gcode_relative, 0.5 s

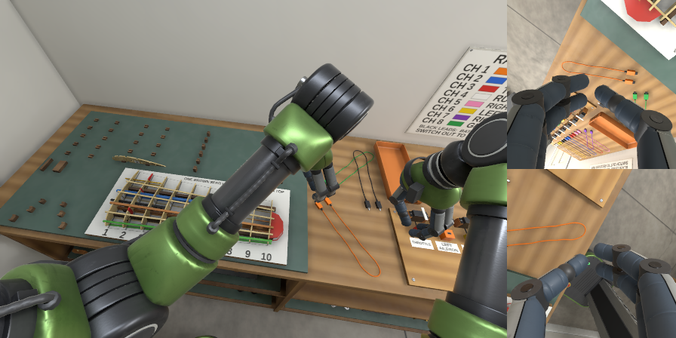R 580 -229 232, -9 -30 -95, -58 -76 29, 6, tips 0 -12 145, 12 11 146, -12 11 146. L 561 -29 254, -1 -36 -93, 68 68 -27, 6, tips 0 12 145, 12 -11 146, -12 -11 146. Base. Camera 260 -4 650, 57 23 -79, 42 -91 4

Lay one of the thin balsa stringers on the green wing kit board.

T1 G91 G1 X-24.2 Y-19.3 Z23.0 A6.1 B-3.9 C-18.9 S6.2
T2 G91 G1 X-31.4 Y2.0 Z14.9 A9.1 B-1.8 C-17.9 S6.7
